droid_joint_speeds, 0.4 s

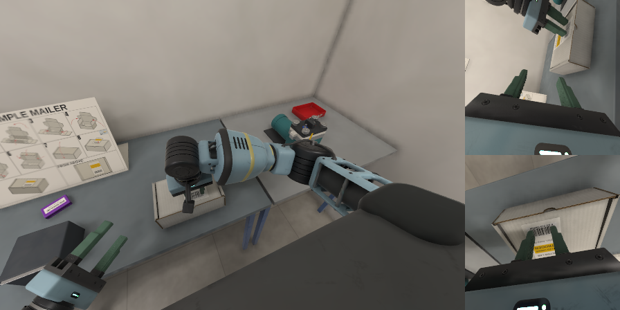R joints 88 16 -73 103 56 -102 78, 472 -24 873, 18 0 -98, 1 100 0, 33. L joints 98 74 -125 140 -65 -42 -143, 401 179 929, 77 -62 -12, -16 0 -99, 60. Torso joints 425. Base. Camera 178 -31 1333, 63 -26 -73, -39 -92 0

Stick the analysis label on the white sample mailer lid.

[0.40, 0.40, -0.10, 0.43, 0.50, 0.04, 0.19, 0.61, 0.01, 0.01, 0.00, 0.01, 0.01, 0.01, -0.01, 0.46, -0.003, 0.000, 0.000, 0.000]
